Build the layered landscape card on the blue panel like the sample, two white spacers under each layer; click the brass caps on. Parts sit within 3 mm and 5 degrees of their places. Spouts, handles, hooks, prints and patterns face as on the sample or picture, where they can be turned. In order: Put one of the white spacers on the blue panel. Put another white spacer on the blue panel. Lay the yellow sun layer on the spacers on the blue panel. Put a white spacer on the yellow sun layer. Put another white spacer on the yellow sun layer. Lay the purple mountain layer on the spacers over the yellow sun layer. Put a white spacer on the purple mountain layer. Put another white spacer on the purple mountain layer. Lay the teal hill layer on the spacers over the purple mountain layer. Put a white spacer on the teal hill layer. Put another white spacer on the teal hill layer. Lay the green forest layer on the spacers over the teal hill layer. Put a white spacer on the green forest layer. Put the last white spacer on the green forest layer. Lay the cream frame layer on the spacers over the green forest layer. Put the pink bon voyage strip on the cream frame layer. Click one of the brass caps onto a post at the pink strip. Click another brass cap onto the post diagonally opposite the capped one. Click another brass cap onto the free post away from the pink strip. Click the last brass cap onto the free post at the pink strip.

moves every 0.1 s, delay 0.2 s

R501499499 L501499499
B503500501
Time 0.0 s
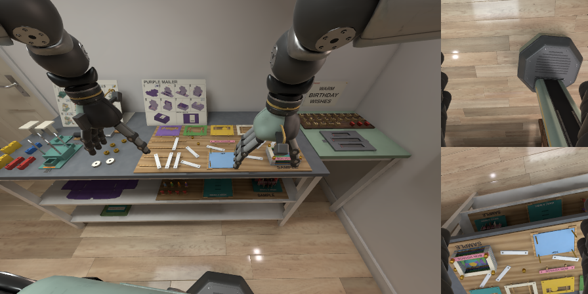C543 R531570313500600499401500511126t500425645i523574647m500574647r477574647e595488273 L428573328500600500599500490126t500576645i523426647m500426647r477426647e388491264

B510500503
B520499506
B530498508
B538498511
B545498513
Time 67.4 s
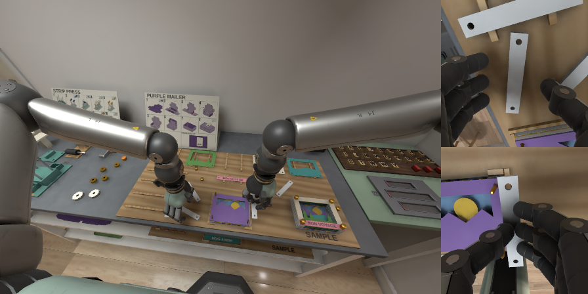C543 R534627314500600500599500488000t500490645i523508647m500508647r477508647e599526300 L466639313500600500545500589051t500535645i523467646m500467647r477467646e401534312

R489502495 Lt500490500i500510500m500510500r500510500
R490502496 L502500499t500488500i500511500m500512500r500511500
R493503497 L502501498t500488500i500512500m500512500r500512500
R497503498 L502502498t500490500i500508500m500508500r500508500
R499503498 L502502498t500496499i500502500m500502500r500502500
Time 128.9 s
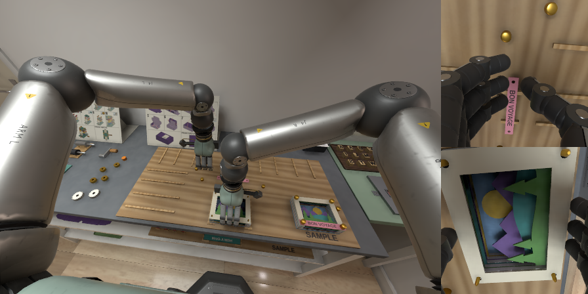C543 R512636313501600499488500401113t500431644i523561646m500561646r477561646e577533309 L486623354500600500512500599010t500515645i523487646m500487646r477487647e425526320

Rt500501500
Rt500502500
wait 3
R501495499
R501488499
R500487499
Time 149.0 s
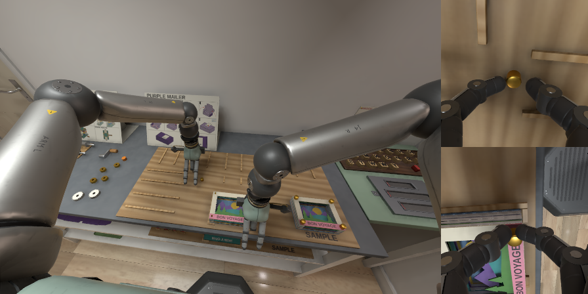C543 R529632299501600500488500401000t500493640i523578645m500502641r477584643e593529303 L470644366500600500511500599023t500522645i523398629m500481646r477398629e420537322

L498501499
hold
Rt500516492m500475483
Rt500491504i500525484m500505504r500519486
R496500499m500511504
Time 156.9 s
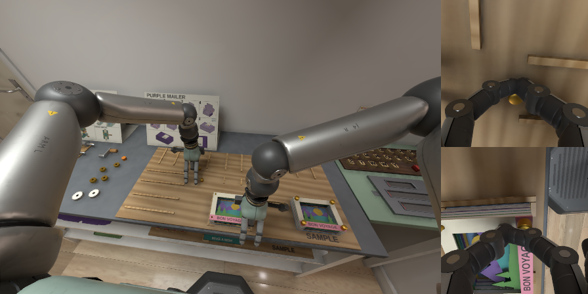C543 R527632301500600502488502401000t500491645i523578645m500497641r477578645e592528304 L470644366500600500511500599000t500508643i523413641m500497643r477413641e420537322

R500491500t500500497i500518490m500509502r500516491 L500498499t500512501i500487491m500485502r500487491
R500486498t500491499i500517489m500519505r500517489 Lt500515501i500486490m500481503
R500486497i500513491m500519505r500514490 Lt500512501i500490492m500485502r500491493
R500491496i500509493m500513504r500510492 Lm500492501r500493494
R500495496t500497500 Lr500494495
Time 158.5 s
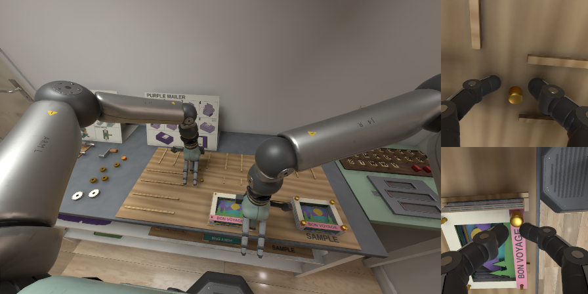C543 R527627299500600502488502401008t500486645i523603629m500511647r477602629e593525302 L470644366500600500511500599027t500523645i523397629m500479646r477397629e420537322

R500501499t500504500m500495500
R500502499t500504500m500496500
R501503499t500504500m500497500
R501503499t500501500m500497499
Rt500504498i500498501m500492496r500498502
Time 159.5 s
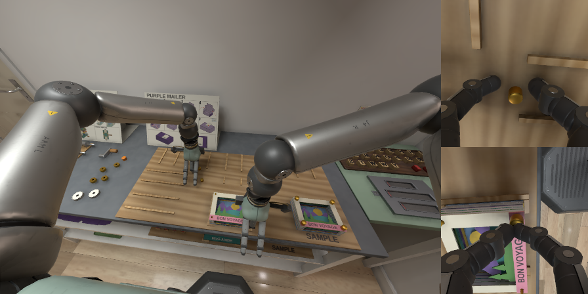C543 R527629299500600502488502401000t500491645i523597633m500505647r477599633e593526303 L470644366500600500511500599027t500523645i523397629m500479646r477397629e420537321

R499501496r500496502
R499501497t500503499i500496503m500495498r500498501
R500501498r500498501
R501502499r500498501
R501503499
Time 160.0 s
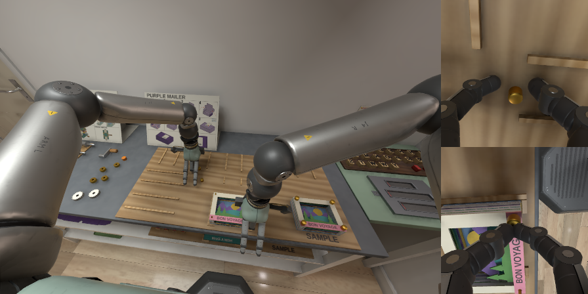C543 R527629298500600502488502401000t500491645i523592637m500505647r477593637e592527303 L470644366500600500511500599027t500523645i523397629m500479646r477397629e420537321

Rt500502498
L501499499
Rm500496499
Rm500497499
hold
R500504499
R500506498t500502499
R500507499
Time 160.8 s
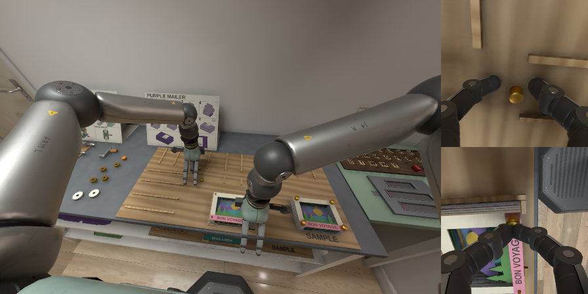C543 R527629298500600502488502401000t500490644i523591638m500504646r477590638e592527303 L470644367500600500511500599027t500523645i523397629m500479646r477397629e420537322

R501508500t500504499m500496499r500501500
R501508500t500508497i500498501m500491497r500498501
Rt500510496i500495503m500488495r500495503
Ri500493504r500493504
Ri500493504r500494503
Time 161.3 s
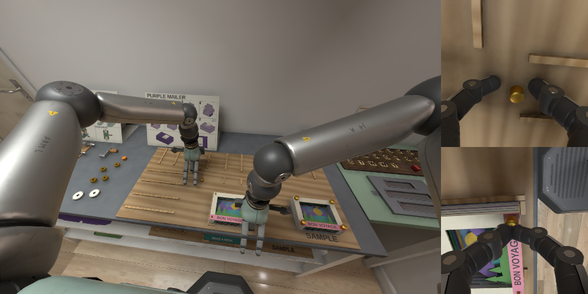C543 R527630298500600502488502401000t500490644i523589639m500503644r477589639e592528304 L470644367500600500511500599027t500523645i523397629m500479646r477397629e421537322

Ri500493504r500494503
R501509500t500511497i500494503m500487496r500495503
R501511499
R500512499i500497501r500496502
R500514499
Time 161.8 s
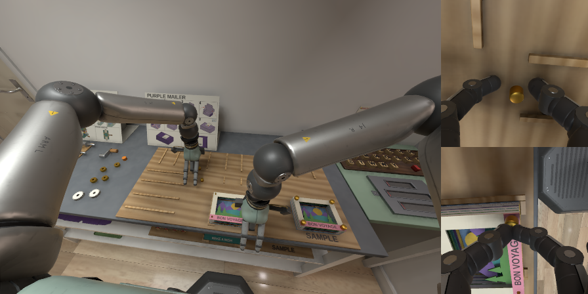C543 R527630298500600502488502401000t500490644i523580644m500503644r477581644e592528304 L470644367500600500511500599027t500523645i523397629m500479646r477397629e421537322

hold
hold
R501515499
hold
R501516499
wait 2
R501506500t500508497i500502499m500489497r500502499
R501496500t500501499i500511494m500499500r500511495
R501495500t500493500i500517490m500511501r500518490
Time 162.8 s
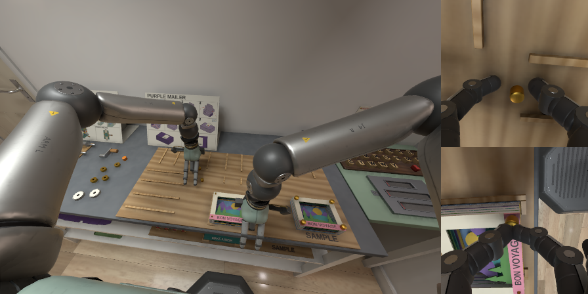C543 R527630299500600503488503401000t500490644i523578645m500503644r477578645e592528304 L470644367500600500511500599027t500523645i523397629m500479646r477397629e421538323

R500496498t500489500i500519488m500515501r500517489
Ri500515489r500515489
Ri500509493
Ri500505496
Rm500501500
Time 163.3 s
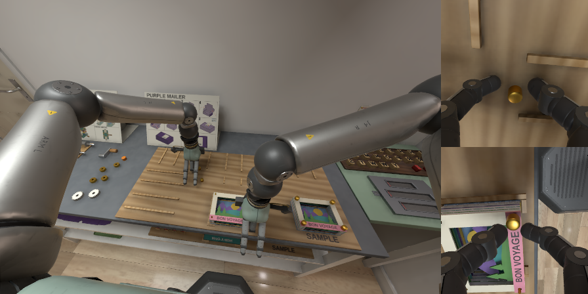C543 R527628298500600502488502401016t500483644i523598633m500516646r477597633e592526303 L470644366500600500511500599026t500523644i523397629m500479646r477397629e420537321

L500500499
hold
R500500499
R501503500
R501506501
R501508500e499505502
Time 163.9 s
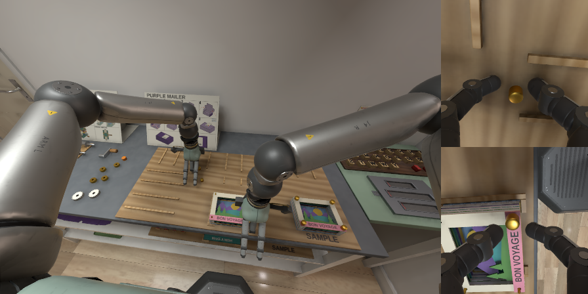C543 R527628298500600502488502401021t500480645i523603629m500519647r477603629e592527303 L470644366500600500511500599026t500523644i523397629m500479646r477397629e420537322

R501508499e499504502
R500506499e499505502
R500503499e500503501
R500501499
hold
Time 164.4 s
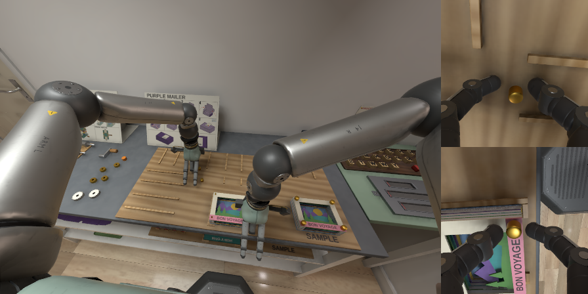C543 R527632298500600502488502401021t500480645i523603629m500519647r477603629e592529304 L470644366500600500511500599026t500523644i523397629m500479646r477397629e420537321

hold
Rt500501500m500498500
Rt500504500m500495500
hold
Rt500504500m500495500
Rt500504500m500495500
Rt500501500m500498499
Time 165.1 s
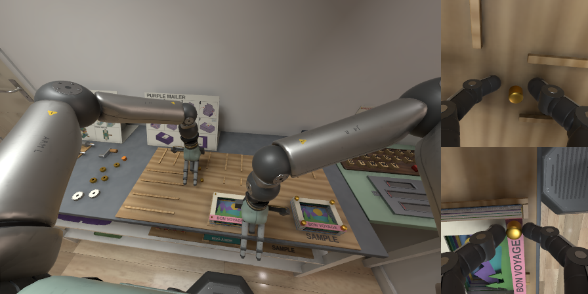C543 R527632298500600502488502401013t500483645i523603629m500514647r477603629e592529304 L470644366500600500511500599026t500523644i523397629m500479646r477397629e420537321

Rt500503499i500498502m500494497r500499501
Rt500506497i500494505m500489495r500495504
Rt500508497m500487495r500494505
Ri500494505r500494505
Ri500494505r500494505
Ri500494505r500494505
Ri500493505r500493505
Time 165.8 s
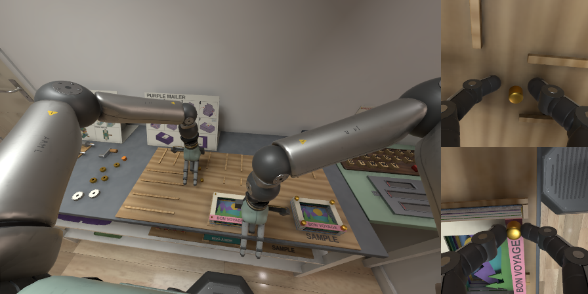C543 R527633298500600502488502401011t500484644i523597634m500513646r477597634e592529304 L470644366500600500511500599026t500523644i523397629m500479646r477397629e420537321

hold
hold
Ri500497502r500497502
R500498499
R500497499
hold
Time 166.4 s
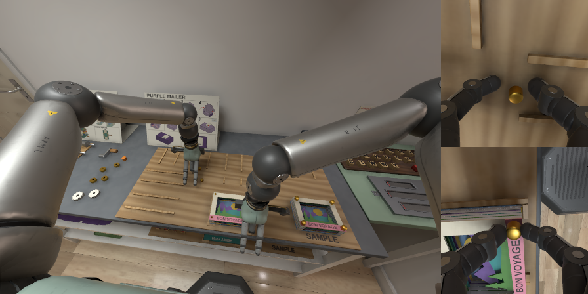C543 R527633298500600502488502401011t500484644i523588641m500513646r477588640e592529304 L470644366500600500511500599026t500523644i523397629m500479646r477397629e420537321

R501498499
hold
hold
hold
R500500499 L504499499
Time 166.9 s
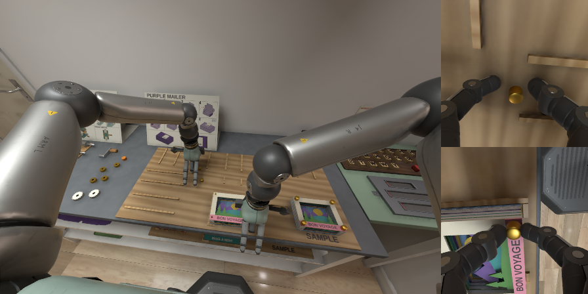C543 R528632298500600502488502401011t500484645i523587641m500512646r477587641e592529304 L470644366500600500511500599026t500523644i523397629m500479646r477397629e420537321

R500501499 L508499499
L509499499
R500501499 L508500499
L505500499
hold
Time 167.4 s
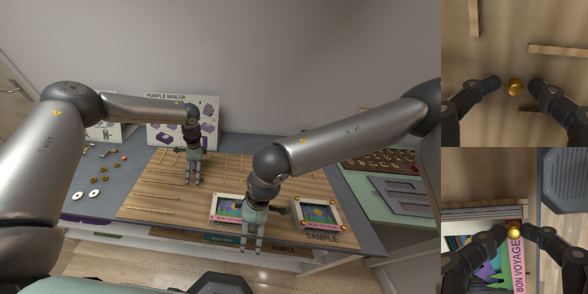C543 R527633298500600502488502401011t500484644i523587641m500513646r477587641e592529304 L473644366500600500511500599026t500523644i523397629m500479646r477397629e423538322

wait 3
Rt500506498m500491497 Lt500499500m500501500
Rt500502499m500497499 Lt500496500m500505500
Rt500499500m500501500
Lt500496500m500505500
Rt500499500m500501500 Lt500496500m500505500
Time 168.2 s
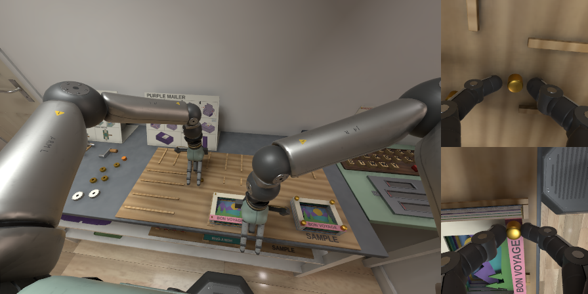C543 R527633298500600502488502401012t500483645i523587641m500513647r477587641e592529304 L474644366500600500511500599022t500521644i523397629m500481646r477397629e423538322

Rt500499500 Lt500496500m500505500
Rt500497500m500503500 Lt500496500m500505500
Rt500494500i500505496m500506500r500505497 Lt500500501m500502499
Rt500495500i500508494r500508494 Lt500497499i500502502m500507497r500502501
Rt500498500i500509493r500511492 Lt500494497i500506505m500511495r500505504
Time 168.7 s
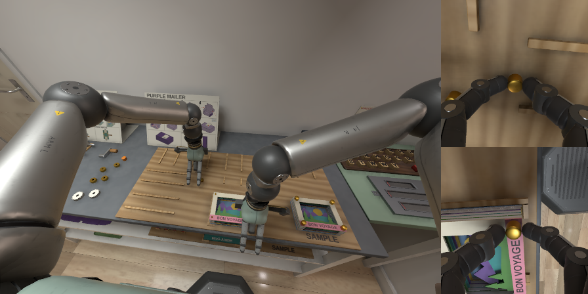C543 R527633298500600502488502401017t500481645i523587641m500516647r477587641e592529304 L474644366500600500511500599013t500517645i523397629m500486647r477397629e423538322

Ri500511492m500502500r500511492 Lt500492497i500506505m500512495r500506505
Ri500509493r500508493 Lt500492497i500506505m500512495r500506505
Li500506505r500506505
Ri500502498r500504496 L500499499i500506505r500506505
R500499499r500504496 Li500507505r500507505
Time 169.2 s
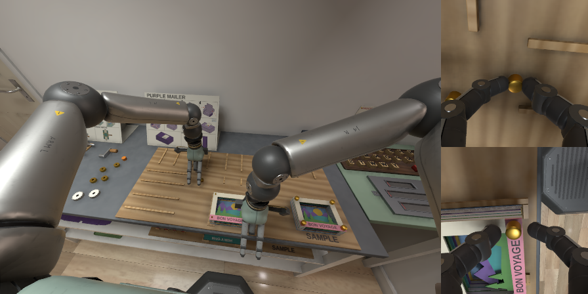C543 R527633298500600502488502401026t500478645i523601631m500521647r477599633e592529304 L474644366500600500511500599011t500516644i523404634m500487646r477404635e423538322

R500496499i500502498r500504496
R500494499i500503497
R501495499 Li500502501r500504502
Li500503501r500504502
Ri500504497
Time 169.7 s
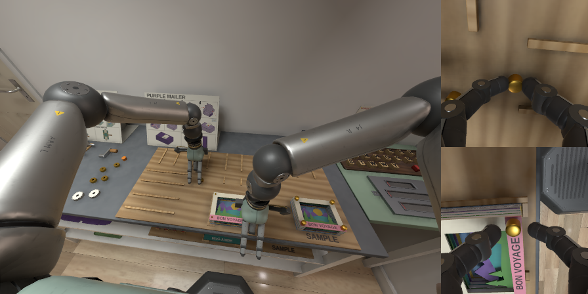C543 R528631298500600502488502401026t500478645i523600631m500521647r477598633e592528303 L474644366500600500511500599011t500516644i523411640m500487646r477412641e423538322

Rr500504496 Li500504502r500504502
R500498500i500502498 L500498499i500506503r500504502
R501492502 L501493497
R505485507 L504487492i500505502r500504502
R514487521r500504496 L511483481i500504502
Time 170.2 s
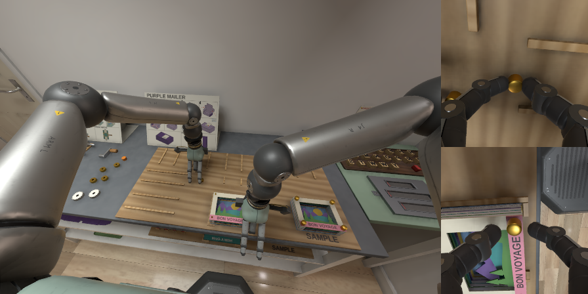C543 R528630299500600502488502401026t500478645i523603629m500521647r477598634e593527303 L474643366500600500511500599011t500516644i523418643m500487646r477418644e423537322

R522493536 L518482470
R527500543e519502490 L523482465
R528505546e514503493 L524483462
R528506547500500499500 L524484460
R527507545r500504497 L524483460499501501500
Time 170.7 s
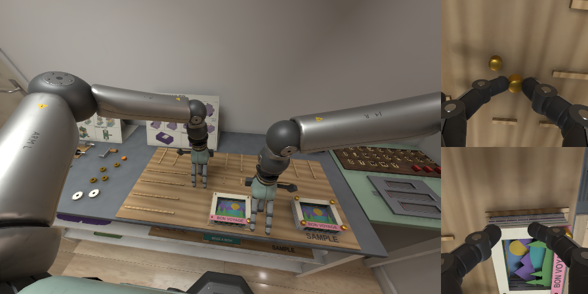C543 R537627316500600501488501401026t500478645i523603629m500521647r477597634e601526298 L482635353500600500511500599011t500516644i523422645m500487646r477421645e422533321

R523510538 L524484460
R518512531 L524485461e515490500
R511514519r500504496 L520491466e515494501
R505515509 L515498473e513499502
R501509503r500504497 L509505482
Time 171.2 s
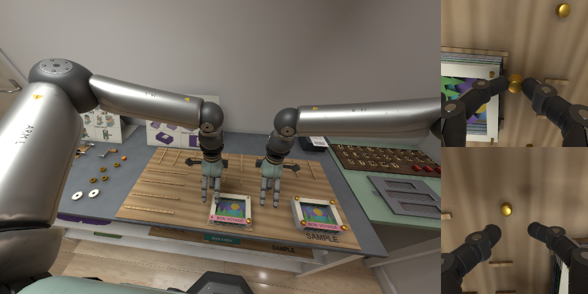C543 R550633338500600501488501401026t500478645i523603629m500521647r477600632e603531299 L497627331500600500512500599011t500516644i523422645m500487646r477421645e428527321

R500503500r500503498 L504510491
Rr500503497 L501507497
hold
Rr500502498
L500500499
